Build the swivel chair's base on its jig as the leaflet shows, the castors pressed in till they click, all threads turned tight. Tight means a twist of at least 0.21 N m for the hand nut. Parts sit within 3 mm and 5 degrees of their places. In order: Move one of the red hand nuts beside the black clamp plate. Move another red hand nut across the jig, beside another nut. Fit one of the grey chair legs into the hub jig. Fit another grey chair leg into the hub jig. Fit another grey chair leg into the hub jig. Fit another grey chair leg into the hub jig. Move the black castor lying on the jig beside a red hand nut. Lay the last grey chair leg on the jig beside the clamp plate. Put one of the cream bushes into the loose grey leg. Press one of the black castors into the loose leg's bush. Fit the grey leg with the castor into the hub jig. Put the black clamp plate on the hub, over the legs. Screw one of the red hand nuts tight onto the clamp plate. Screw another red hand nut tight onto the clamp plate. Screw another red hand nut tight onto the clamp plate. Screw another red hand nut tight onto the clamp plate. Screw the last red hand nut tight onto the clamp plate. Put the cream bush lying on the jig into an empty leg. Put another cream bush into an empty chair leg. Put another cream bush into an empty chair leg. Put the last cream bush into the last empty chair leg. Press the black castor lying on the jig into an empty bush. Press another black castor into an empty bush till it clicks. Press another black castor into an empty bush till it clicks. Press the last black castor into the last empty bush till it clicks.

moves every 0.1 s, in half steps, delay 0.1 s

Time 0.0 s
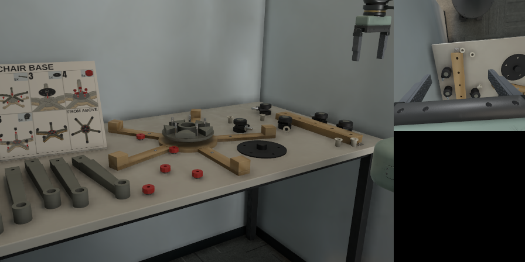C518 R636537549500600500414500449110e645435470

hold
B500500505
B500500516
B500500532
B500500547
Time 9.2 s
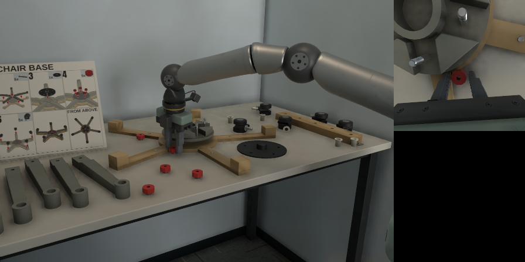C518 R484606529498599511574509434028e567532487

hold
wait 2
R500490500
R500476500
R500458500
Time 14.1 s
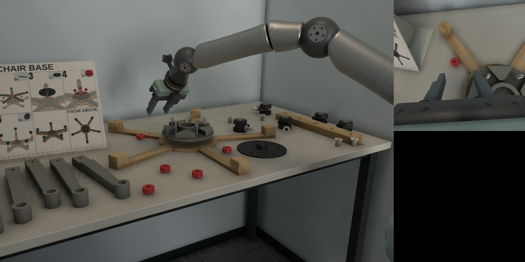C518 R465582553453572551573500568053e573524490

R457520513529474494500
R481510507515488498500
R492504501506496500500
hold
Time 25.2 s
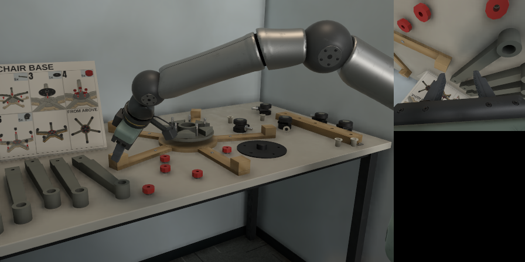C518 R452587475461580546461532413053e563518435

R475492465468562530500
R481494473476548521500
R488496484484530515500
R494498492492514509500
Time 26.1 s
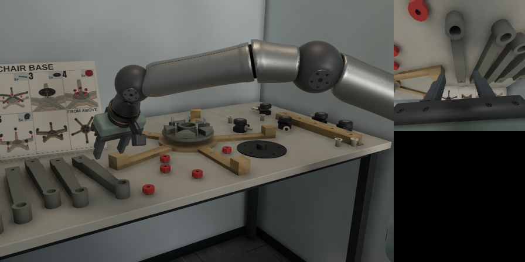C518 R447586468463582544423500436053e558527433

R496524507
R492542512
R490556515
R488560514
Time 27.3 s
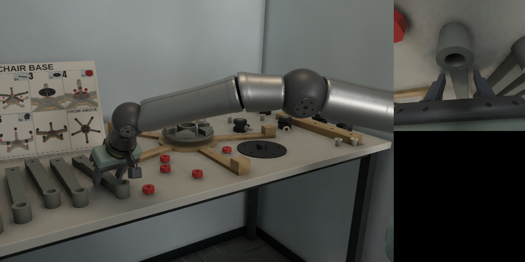C518 R444606472464582545422500437053e554541436

R500498500500500500460
R500500500500500500460
R500500500500500500460
R500500500500500500490
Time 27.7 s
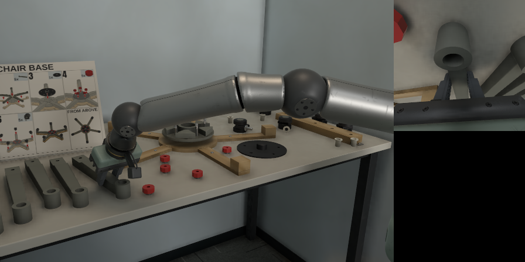C518 R444606472464582545422500437029e554541436

R500500500500500500490
R500500500500500500490
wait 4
R500490500
R502478501500498500500
R512460505500496500500
R527448508498492499500
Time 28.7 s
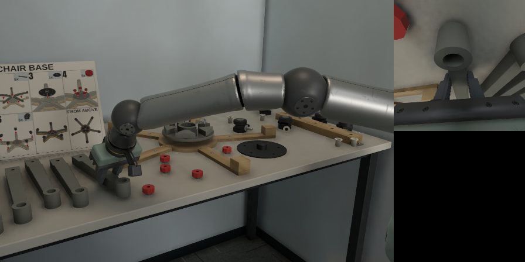C518 R445603473464582544423500436029e555537436

R552442517498486496500
R575444524498482493500
R591444527497476492500
R600446529497474492500
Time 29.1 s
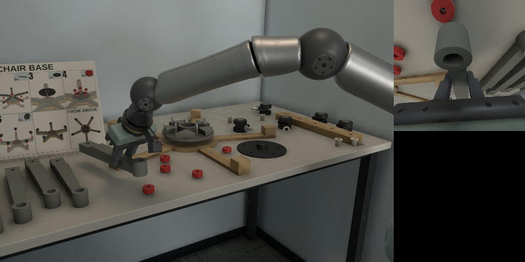C518 R455593476462584539430501429029e563518436

R607456533497472492500
R611470534495470493500
R613484538495468493500
R616494538497468495500
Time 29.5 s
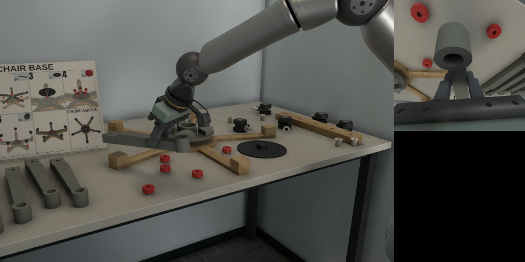C518 R482583484459587526450502413029e586489448

R614498537495468496500
R614498537495468496500
R610500536497470497500
R604500533497472500500
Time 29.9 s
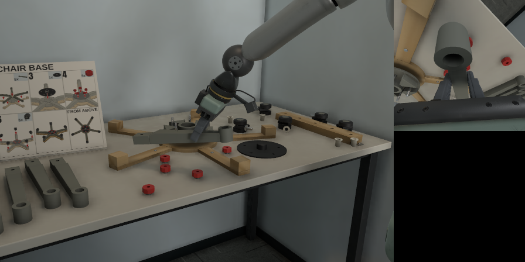C518 R507583491456589513474501404029e606479461

R600500532497472500500
R596498534497472500500
R596498534497472503500
R597500532497472503500
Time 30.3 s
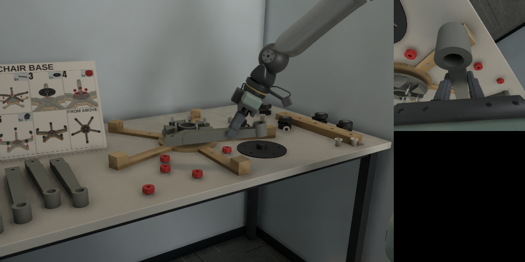C518 R529583498455589501496499400029e623475468

R603500535497472503500
R607500536498470506500
R610508536496470507500
R610520536498470509500
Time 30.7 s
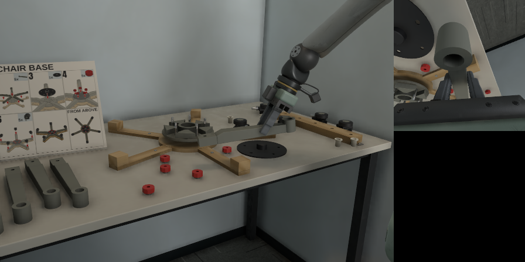C518 R553583505453587489519498402029e636473470

R607534536498470509500
R606544537498472509500
R597550532498474509500
R585550527498478509500
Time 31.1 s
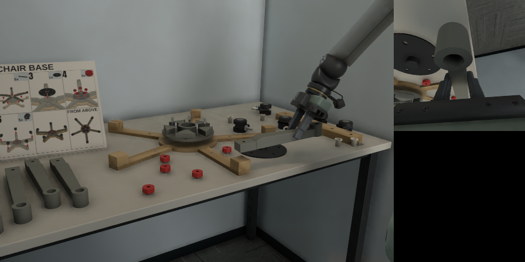C518 R577591513451584477541499409029e645476480

R559546520499484507500
R533540511
R514534505502498501500
R504530501
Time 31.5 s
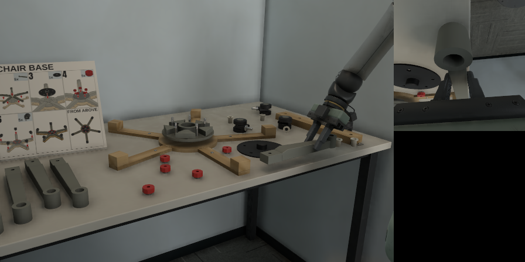C518 R588601516450582472549500413029e650481490

R502522501
R500514500
hold
hold
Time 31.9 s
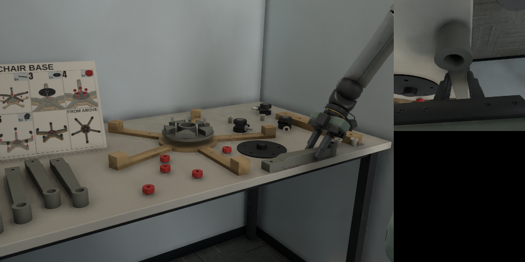C518 R588606516450582472550501413029e650483494

hold
R499500502500498500520
hold
R500500500
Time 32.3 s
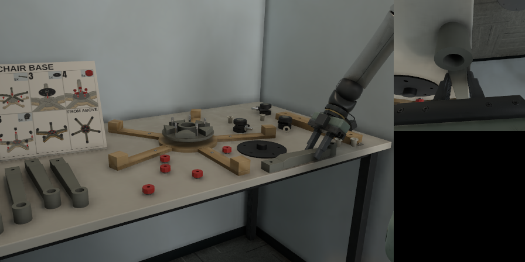C518 R588606516450582472550501414049e650483494

hold
hold
hold
R500490500
R498478499500502497500
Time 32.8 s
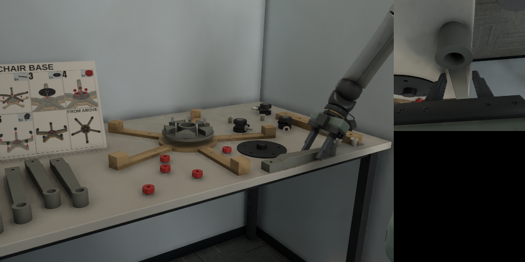C518 R588606516450582471550501414049e650483494

R491468495506502490500
R484464491512500481511
R475472483518498468500
R469484481523500456500
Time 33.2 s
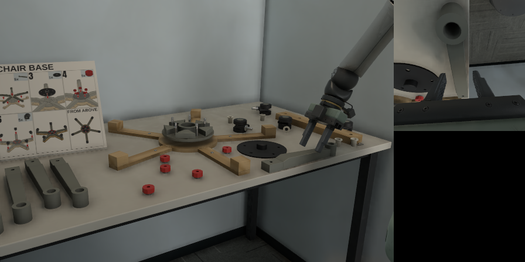C518 R585598514463591479550500414060e642476480

R465488480527500452500
R465488480528500453500
R463488478530500451500
R460486478531500447500
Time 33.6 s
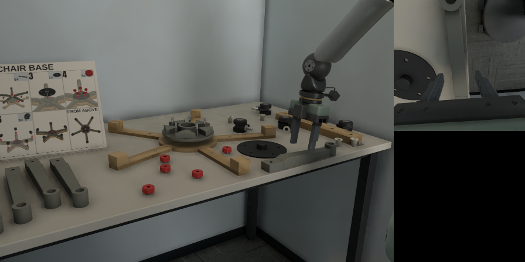C518 R577596510499600499550500414060e628474469

R456482474534500440500
R452478473540500434500
R449474471542500431500
R450474472540502434500
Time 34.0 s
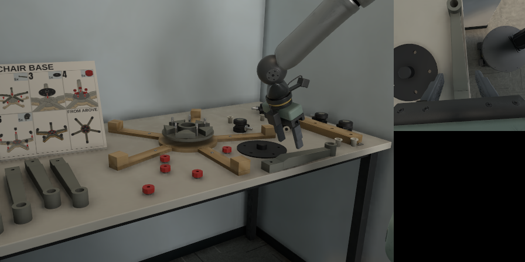C518 R566590504545585527551500414060e606481469

R462478477529502449500
R476486484518500465500
R491494492509500481500
hold
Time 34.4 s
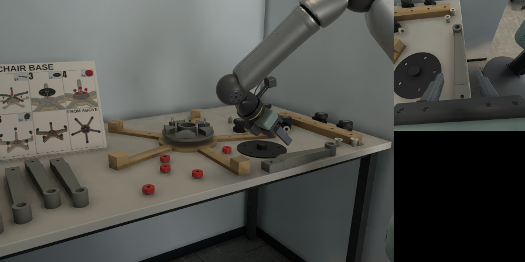C518 R560587500566565539550500414060e590491467

hold
hold
R500500500
hold
R506512502
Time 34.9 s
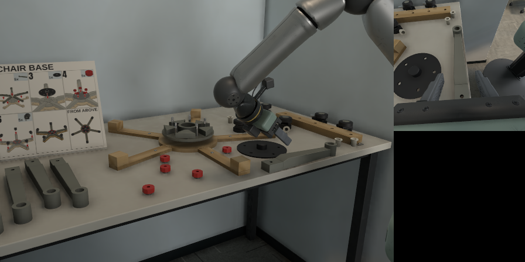C518 R560587500566564539550500414060e590491467

R515532508
R520550510
R523560513
R522556511
